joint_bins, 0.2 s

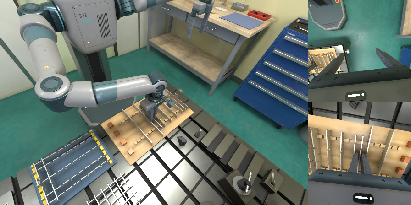R joints 81 17 -88 86 -99 88 71, 639 -34 37, 0 0 -100, -3 -100 0, 13. L joints 119 72 -96 111 -74 107 -138, 480 449 300, 0 0 -100, 0 100 0, 128. Torso joints 585. Base. Camera 907 -340 662, -42 48 -77, 69 72 8

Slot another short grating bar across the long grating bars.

128 128 128 127 128 128 128 0 128 128 128 128 128 128 128 255 128 128 128 128
